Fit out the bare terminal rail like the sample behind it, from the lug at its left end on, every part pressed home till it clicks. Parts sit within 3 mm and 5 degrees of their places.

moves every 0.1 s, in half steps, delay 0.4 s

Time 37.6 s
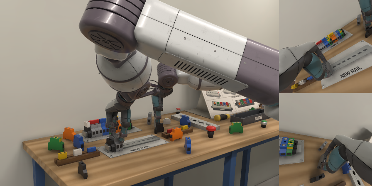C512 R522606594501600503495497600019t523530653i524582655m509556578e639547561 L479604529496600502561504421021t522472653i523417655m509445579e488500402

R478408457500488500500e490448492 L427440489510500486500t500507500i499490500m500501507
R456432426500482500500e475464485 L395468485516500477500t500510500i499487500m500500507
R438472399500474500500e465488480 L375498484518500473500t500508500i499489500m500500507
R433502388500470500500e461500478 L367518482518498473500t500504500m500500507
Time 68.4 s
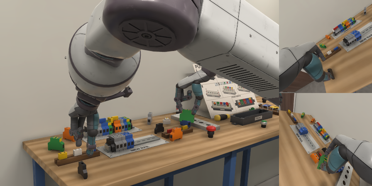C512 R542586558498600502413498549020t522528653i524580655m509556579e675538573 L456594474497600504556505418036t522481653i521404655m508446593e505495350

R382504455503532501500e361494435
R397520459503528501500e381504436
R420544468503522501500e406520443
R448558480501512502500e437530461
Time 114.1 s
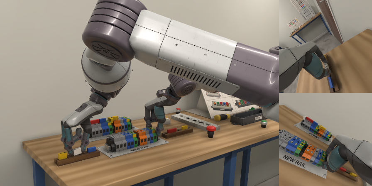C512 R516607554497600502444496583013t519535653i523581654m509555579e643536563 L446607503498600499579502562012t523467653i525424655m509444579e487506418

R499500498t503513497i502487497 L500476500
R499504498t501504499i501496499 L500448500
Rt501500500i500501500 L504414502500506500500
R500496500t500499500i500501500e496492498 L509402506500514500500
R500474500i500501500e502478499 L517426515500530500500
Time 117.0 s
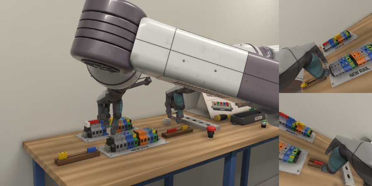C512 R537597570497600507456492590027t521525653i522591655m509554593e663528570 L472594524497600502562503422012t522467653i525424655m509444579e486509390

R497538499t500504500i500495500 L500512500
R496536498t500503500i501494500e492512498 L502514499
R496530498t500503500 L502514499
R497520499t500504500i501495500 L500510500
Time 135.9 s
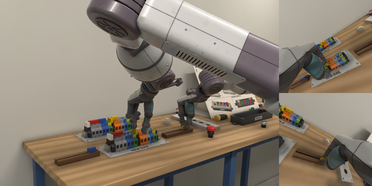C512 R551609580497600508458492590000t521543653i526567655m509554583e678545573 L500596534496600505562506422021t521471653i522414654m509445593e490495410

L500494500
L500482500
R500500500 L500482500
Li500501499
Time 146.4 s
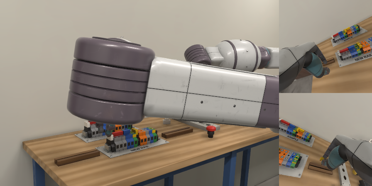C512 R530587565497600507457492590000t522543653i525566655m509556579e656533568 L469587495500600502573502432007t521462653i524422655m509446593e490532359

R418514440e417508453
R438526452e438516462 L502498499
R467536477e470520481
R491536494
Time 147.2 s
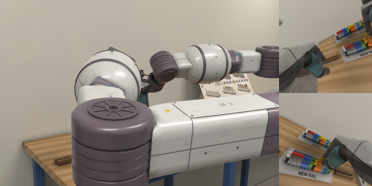C512 R501593544497600507457492590000t522543653i525566655m509556579e625536553 L466586489500600501573500432007t521462653i524422655m509446593e490546356

hold
Rt502517494
hold
hold
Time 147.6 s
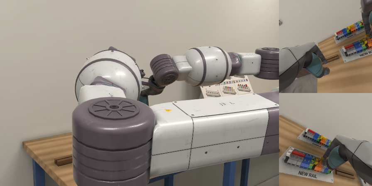C512 R501594544497600507456492590000t522543653i525566655m509556579e625537553 L466586489500600501573500432007t521462653i524422655m509446593e490546356

R500502500
hold
hold
R500502500500498500500
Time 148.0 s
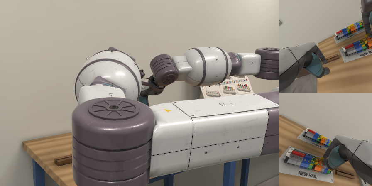C512 R501594544497600507456492590000t522543653i525566655m509556579e625537553 L466586489500600501573500432007t521462653i524422655m509446593e490546356

R500506500500496500500
R500512500
R500514500
R500512500
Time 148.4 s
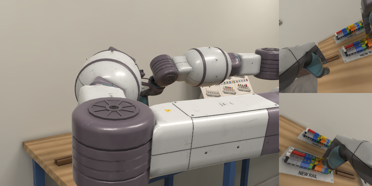C512 R501595544497600507456492589000t522543653i525566655m509556579e625537553 L466586489500600501573500432007t521462653i524422655m509446593e490546356

R500510500
hold
hold
R500500500
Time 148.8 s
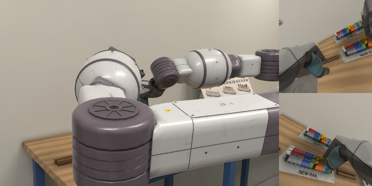C512 R501597544497600507455492589000t522543653i525566655m509556579e626539553 L466586489500600501573500432007t521462653i524422655m509446593e490546356

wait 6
R500502500t501508498i501491497
Rt500501500i500499500
R500504500t500499500i500501500
R500504500
R500504500t500499499i500500499
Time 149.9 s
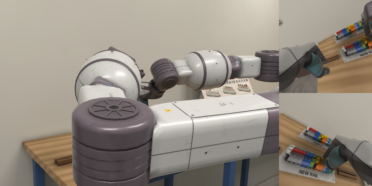C512 R501598544497600507455492589000t522543653i525567655m509556579e626539554 L466586489500600501573500432007t521462653i524422655m509446593e490546356

R500502500t500499500i500501500
Rt501495500i500505500m500500501
R500496500t501493500i499511499m500499506
R500478500t500495500i499508499m500498509
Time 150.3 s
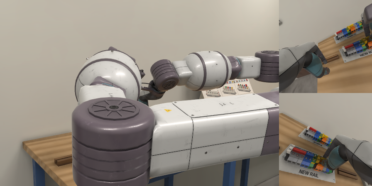C512 R501599544497600507455492589001t521541653i525568655m509556579e626540554 L466586489500600501573500432007t521462653i524422655m509446593e490546356

R501464497t500499500m500499509e499476498
R503470491t499502500m499501505
R509486484t500503500m500500503
R511498478t500503500m500500503
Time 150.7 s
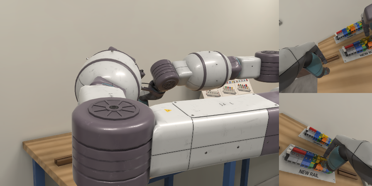C512 R501597544497600507455492589010t522535653i524577654m509554584e626539554 L466586489500600501573500432007t521462653i524422655m509446593e490546356

R511506478
R507514485m500500502
R503522493
R499526498
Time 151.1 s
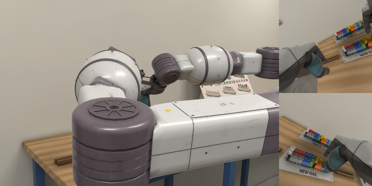C512 R503593541496600507455492589008t522538653i524578654m509554590e626536554 L466586489500600501573500432007t521462653i524422655m509446593e490546356

R500528500e500508500
R500530500i500500501
R500538500
R500540500
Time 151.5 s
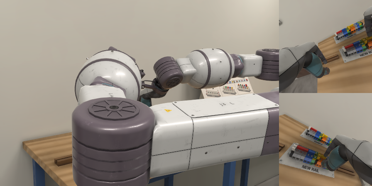C512 R504597539496600507455492589007t522539653i524577654m509554592e626539554 L466586489500600501573500432007t521462653i524422655m509446593e490546356

hold
R498526501i500501501
R498512501
R498496501
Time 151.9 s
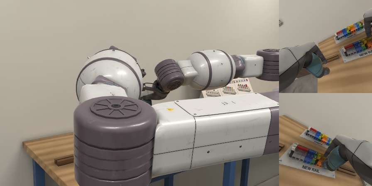C512 R504597539494599509455489589006t522538653i524577654m509554592e626539554 L466586489500600501573501432007t521462653i524422655m509446593e490546356

R500482500i499502501
R500480500e499482498
Ri500500499e499486498
Ri500499499
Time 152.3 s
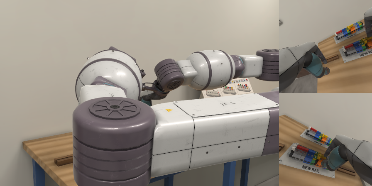C512 R504596539496600508455491589006t522539653i524577655m509554592e626538554 L466586489500600501573500432007t521462653i524422655m509446593e490546356

hold
hold
hold
R510492486t500496500i500504500 L489488491t500502500i499497500
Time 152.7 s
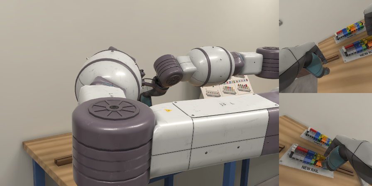C512 R504594539497600507455492589007t522539653i523577655m509554592e626536554 L466586489500600501573500432007t521462653i524422655m509446593e490546356

R523482470497498499500t499492500i499508500 L475476481t500506500i499494499
R537468448496498498500t500489500i499510500 L458462471t500509500i499491499
R550460432495500496500t500489500i499511500e511476505 L451454463t500511500i499489500
R556454423t500489500i498511500e509470503 L457460469t500511500i499489500
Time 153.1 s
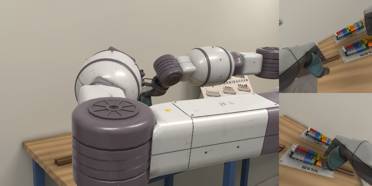C512 R505593538497600507455492589008t522538653i523578655m509554592e627536554 L465585489500600500573500432008t521462653i524422655m509446593e491548356

R560452421495500496500t500489500i499511500e508468502 L470472477t500511500i499489500
R559452423494500495500t500488500i499511500 L485484489t500511500i499489500
R555458428494500495500t500488500i500511500e505460497 Lt500512500i499489500
R541468443t500489500i500511500e504440492 Lt500512500i500489500
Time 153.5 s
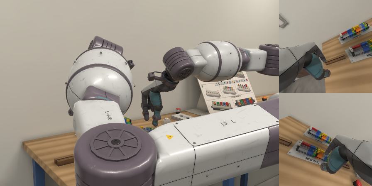C512 R513587527497600505454495589025t521526653i522590655m509554592e629533555 L457578483501600501573500432023t521472653i522412655m509446593e492557355

R527476462t500489500i500511500e502452492 L500500500t500512500i500489500
R514488481498500497500e501482497 Lt500509500i500491500
R504496495e499496498 L498500501
Re499498498
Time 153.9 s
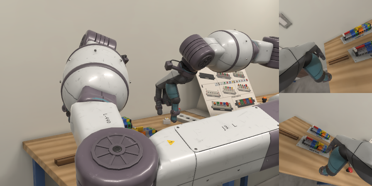C512 R526577510499600501454498589049t521510653i521606655m509554592e631523555 L454575481500600501573500432047t521488653i521396655m509446593e492559355

hold
hold
hold
hold
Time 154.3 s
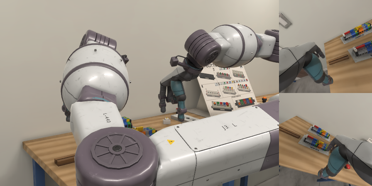C512 R528575507500600501454500589060t521503653i521613655m509554592e631520554 L454575481500600501573500432060t521497653i521387655m509446593e492559355

R500500500
hold
hold
hold
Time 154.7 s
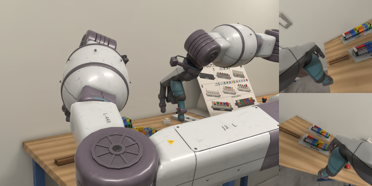C512 R528575507500600500454500589060t521503653i521613655m509554592e631520554 L454575480500600501573500432060t521497653i521387655m509446593e492559355

hold
hold
hold
hold
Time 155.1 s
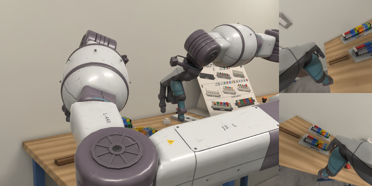C512 R528575507500600500454500589060t521503653i521613655m509554592e631520554 L454575481500600501573500432060t521497653i521387655m509446593e492559355

hold
hold
hold
hold
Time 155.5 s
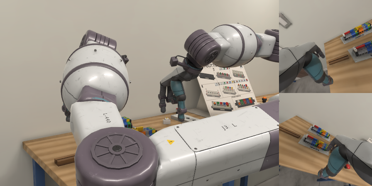C512 R528575507500600500454500589060t521503653i521613655m509554592e631520554 L454575481500600501573500432060t521497653i521387655m509446593e492559355

done
